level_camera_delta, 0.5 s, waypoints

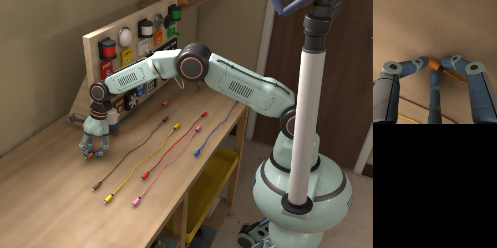R -321 858 1067, -23 96 -18, 54 28 79, 26, tips 0 -21 146, 18 11 146, -18 11 147. Base. Camera 877, 2 56 83, 100 -4 0

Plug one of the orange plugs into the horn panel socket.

R496504494501499499501t500499500i500500500m500500500 B500500500
